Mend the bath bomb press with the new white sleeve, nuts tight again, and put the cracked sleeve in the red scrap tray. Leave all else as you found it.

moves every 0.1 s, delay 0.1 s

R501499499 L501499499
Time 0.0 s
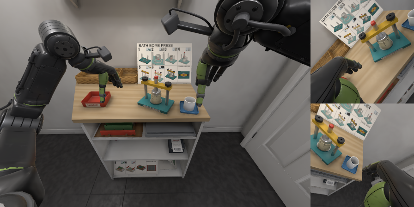C537 R533543324500600500531500595096t515488623i521606624m504606625r487607622l472604602e593519274 L455558349500600500469500405096t515512623i521394624m504394625r487393622l472396602e397563309

R501496499 L501496499
R500490498e500491500 L501490499e500491500
R500482498e500483500 L501482498e499483499
R501476499e499478500 L500475498e500478500
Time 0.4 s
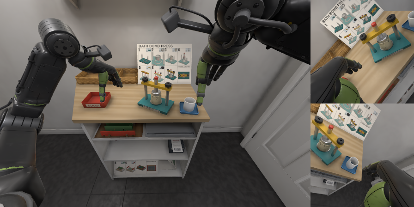C537 R532542324500600500531500595096t515488623i521606624m504606625r487607622l472604602e593520274 L455558349500600500469500405096t515512623i521394624m504394625r487393622l472396602e397564310

R501475499e499478500 L500474499e502478502
R501475498e499478500 L501475499e502478501
R501478498e500479500 L501478498e500479500
R501479499e500480500 L501479498e499480499
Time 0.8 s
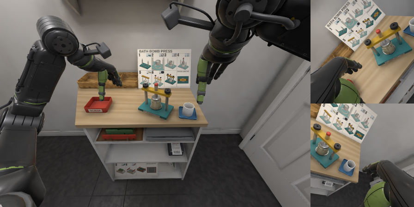C537 R533541324500600500531500595096t515488623i521606624m504606625r487607622l472604602e593519273 L455557349500600500469500405096t515512623i521394624m504394625r487393622l472396602e398564310

R500481499e500481501 L501480499e499481499
R500485498e501483501 L501485499e497483497
hold
L500498498
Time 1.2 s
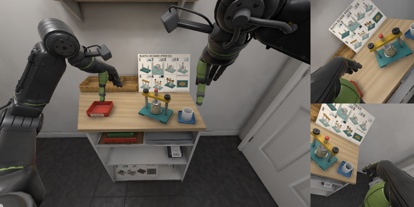C537 R532542323500600500531500595096t515488623i521606624m504606625r487607622l472604602e593519273 L455558349500600500469500405096t515512623i521394624m504394625r487393622l472396602e397564309

hold
hold
hold
R510500494e509496492 L507501507t500494501i500506501m500507500r500507500l500505503e502497502
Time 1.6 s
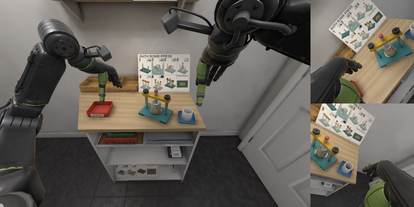C537 R532542323500600500531500595096t515488623i521606624m504606625r487607622l472604602e593519273 L455558349500600500469500405096t515512623i521394624m504394625r487393622l472396602e397563309

R520501489e519492481 L514504517500501500500t500489501i500512501m500512500r500512500l500509505e505494505
R534501483e529491469 L522506529500502500500t500487501i500514501m500512500r500512500l500509504e511492509
R543502478e536500465 L527508538501502500500t500488500i500511500m500512500r500512500l501510504e519496515
R549502475e538509464 L529509543501502500500t500494501i500502500m500502500r500506500l501505502
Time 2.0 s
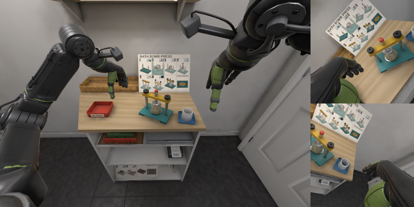C537 R543544318500600500531500595096t515488623i521606624m504606625r487607622l472604602e601517266 L462561358500600499467499405077t515499624i521408626m504406625r488406622l472405607e400561312

R550503474 L530510544501502500500t501475499i500512500m500507500r500505500l500504502
R549503474 L530511545501502500500t500491500i500504500m500502500
R549503473 L530510545501502500500t501474495i500514499m500509499
R548502474 L529509544501503500500t499511500i500496500m500501500
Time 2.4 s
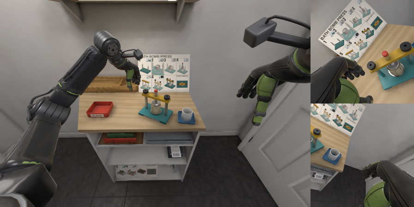C537 R564545308500600500531500595096t515488623i521606624m504606625r487607622l472604602e616523249 L474566378500600499464499407052t516482625i521417626m504413625r488412622l472411609e412561320

R545502476 L526509541
R534502481500500500500 L520507531502501500500
R522502487 L514505520502501500500
R510500493 L506502510
